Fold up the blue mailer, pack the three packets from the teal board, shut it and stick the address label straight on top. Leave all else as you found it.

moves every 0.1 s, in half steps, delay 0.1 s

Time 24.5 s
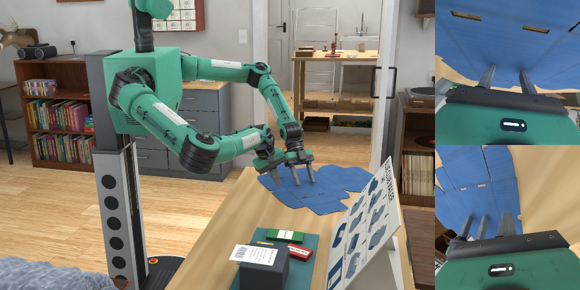C519 R548674635524597508408525471000e484608553 L579682650517580442596500528055e546592759

R457538487486498544500
R473548492491498529500
R485544493495500515500
R496530498499500506500
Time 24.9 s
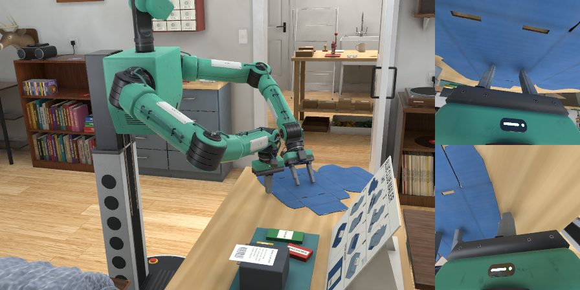C519 R542682633502600500405502469000e487610557 L579682650517580442596500528055e546592759

R498516499
hold
hold
R512504503 L494528499
R524502506
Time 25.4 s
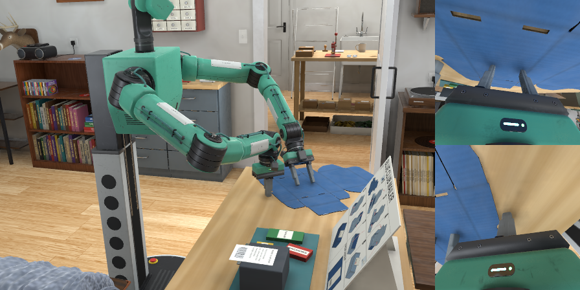C519 R542684633500600500405500469000e488611559 L579682650517580442596500528055e546592759

R529502509
R524502506501500498500
R518502504505502485500
R518500504508502468500e474500475
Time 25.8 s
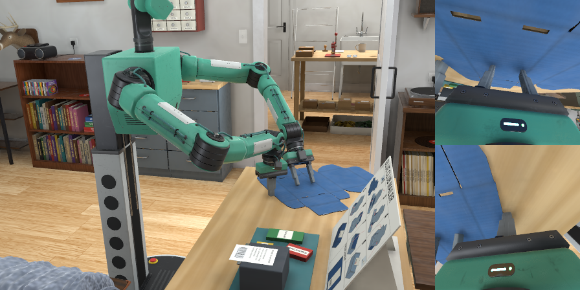C519 R545684634499600500405499469000e490611561 L579682650517580442596500528055e546592759

R516500503514500449500
R517498501519500434500
R519498502522500427500
R519498502522500427500
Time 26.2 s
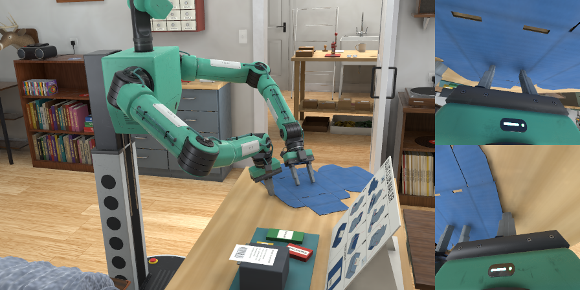C519 R546683634536593511411537472000e475615550 L580682650517580442596500528055e546592759

R520498505519500434500
R522496505517498444500
R524492506511498461500
R523488508506500476500
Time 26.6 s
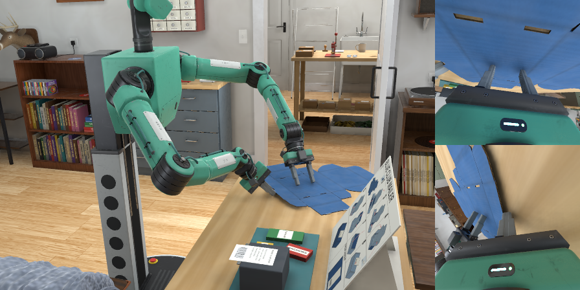C519 R547683635570567523436574480000e459625546 L580682651517580442596500528055e546592759

R519488506
R515490507502500495500
hold
hold
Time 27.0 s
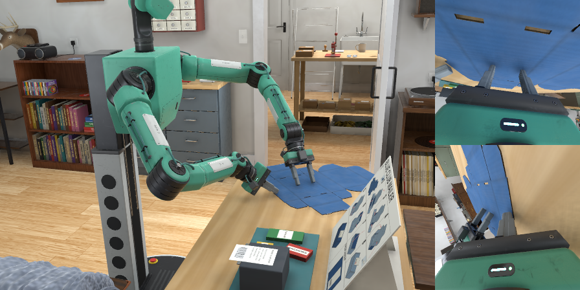C519 R551681636575562524441579481000e459626546 L580682651517580442596500528055e546592759

hold
hold
hold
R499500497
hold
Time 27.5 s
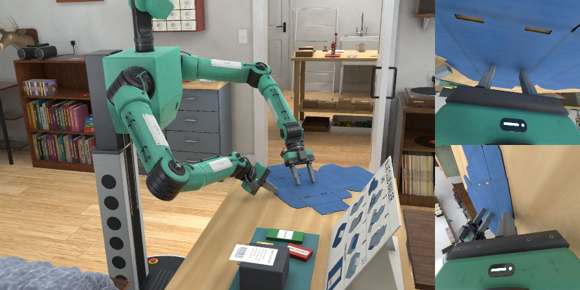C519 R550681636575562524441579481000e458626546 L580682651517580442596500528055e546592759

hold
hold
R500496500 L492520499
R497490501 L491512500
R480490506498502505500 L480512504504506502500
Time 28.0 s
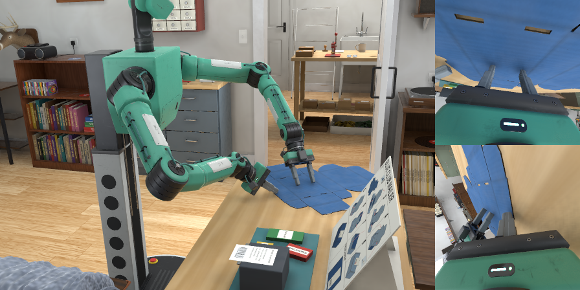C519 R550681636575562524441579481000e458626546 L580682651517580442596500528055e546592759

R458494516497504512500 L466512511502512501500
R439496527495508515500 L449512521502516501500e498500519
R428496538494514517500 L439512527504518502500e498498519
R421496548495518515500 L432512528504520500500e496500523
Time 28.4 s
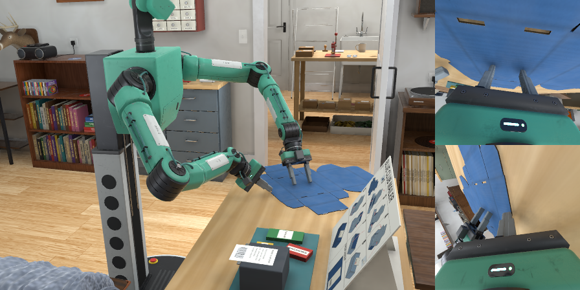C519 R540679639570569519434573482000e459627547 L574682653512580441598500521055e546590763

R416498554497520516500 L429512531503522499500e495504526
R412500559497522516500 L425512534502524501500e494504528
R411498561497524516500 L424512538504524502500e494502528
R417500561500524511500e521560569 L425512534504524502500e494502524
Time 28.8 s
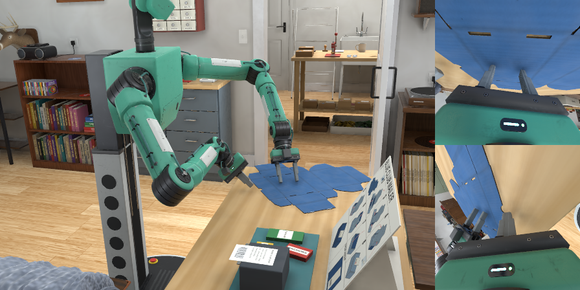C519 R523678650564577507424564491000e462638558 L561681658504580440600500506055e544589771

R427500559500522504500 L426512532504524500500
R438500555500520500500 L430512532504522500500
R442502550500518500500 L437512528504520500500
R452500542499514502500 L443514524505518502500
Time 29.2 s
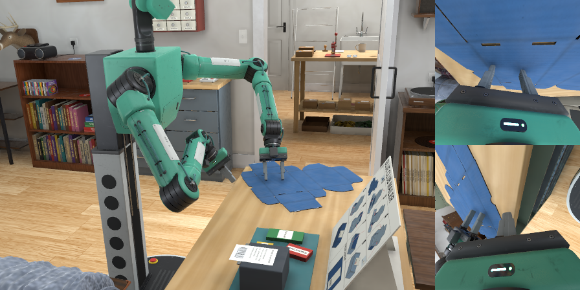C519 R509678660562579499421562502000e464648569 L549681663496580440600500493055e543589776

R464500532499512502500 L454514519504514500500
R479500517 L471512511504510500500
hold
hold
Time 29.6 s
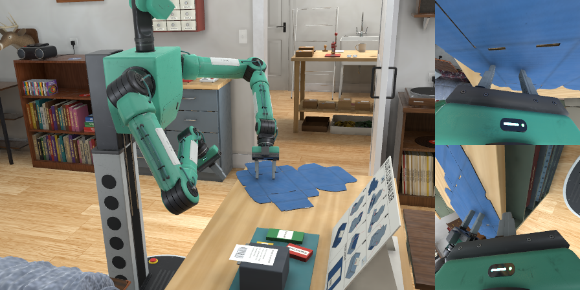C519 R501678667561579493422561509000e463655579 L541681667490580441599500484055e542589779

R500500500 L490512502
hold
hold
R499498502
R498498504
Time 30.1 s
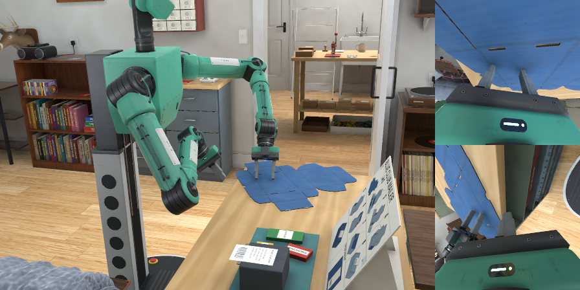C519 R501678667561579493421561509000e463655580 L541681667490581441599500484055e542589778

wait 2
R498500499
hold
L499506497502496501500
R497500497500496500500 L515492487502486501500e507490479
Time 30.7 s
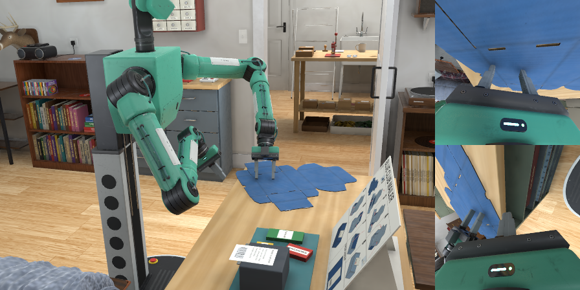C519 R501678667561579493421561509000e464655580 L541681667490581442599500484055e542589778

R496498494500492500500 L537486473503476499500e510488474
R494498493501492498500 L550488461503468499500
R494498493501492498500 L558496460503464499500
R494500495498492499500 L558500460503462499500
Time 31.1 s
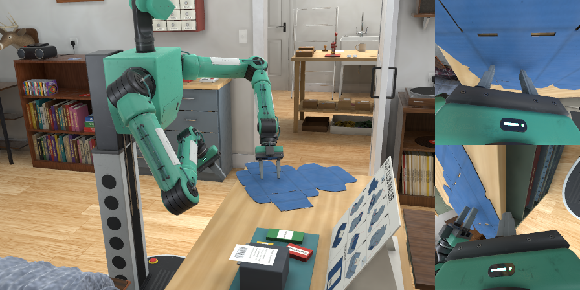C519 R501678666562579497421562505000e463654576 L550680661501582442600501503056e544589772

R495500498500492500500 L546508471501470498500
R495500496500492500500 L525518485501484498500
R496498494500492500500 L503518499501494498500
R495498496500492500500 L486514511
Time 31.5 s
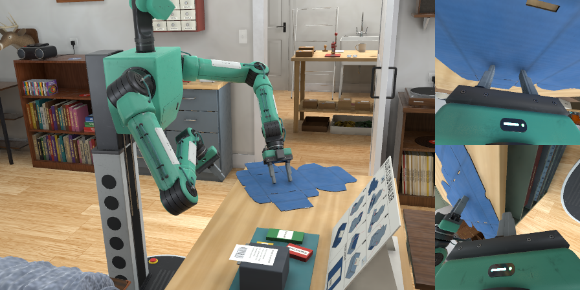C519 R500678665562579500421562500000e463652573 L558682656511582444598500520056e544594769

R495500496500492500500 L470514522
R495500496500492500500 L455514532
R495498496500494500500 L442516542e489512534
R495498496500494500500 L437514546e485516537
